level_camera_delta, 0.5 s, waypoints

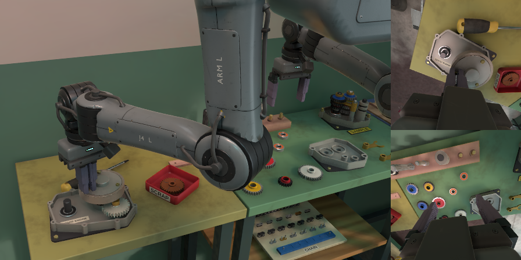R 292 526 1129, 0 100 0, 91 0 41, 94. L -207 592 766, 0 100 1, 75 0 66, 7. Base. Camera 682, 3 50 87, 100 -5 0

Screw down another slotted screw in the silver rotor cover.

R500500500500500500500 L500500500500625500493 B500501500
